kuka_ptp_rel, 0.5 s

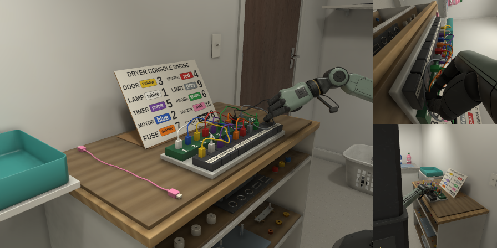R joints 62 -1 109 20 -47 -77, 384 -496 930, 4 -76 -65, 99 -7 14, 1, tips 14 42 148, 21 72 150, 8 54 76, -13 52 67. Torso joints 697. Base. Camera 1408 -30 1267, -72 -62 -32, -65 76 0

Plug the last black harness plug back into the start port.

PTP_REL {A1 1.13, A2 -1.25, A3 -1.84, A4 5.13, A5 4.46, A6 -3.19}
GRIP(0.0)
